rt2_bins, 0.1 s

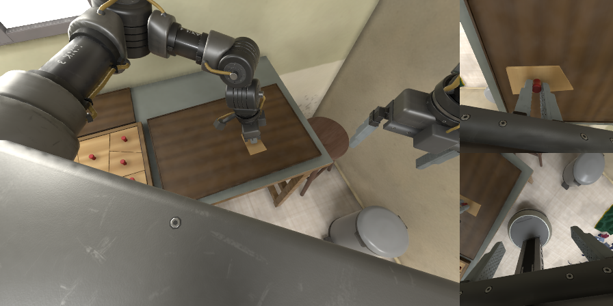R 370 -210 327, 0 1 -100, -8 -100 -1, 110. L 474 51 89, 8 -20 -98, 93 37 0, 14. Base. Camera 111 18 667, 44 14 -89, 30 -96 0

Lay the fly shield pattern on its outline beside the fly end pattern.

0 128 128 128 128 128 128 0 120 146 128 128 128 128 235 128 128 128
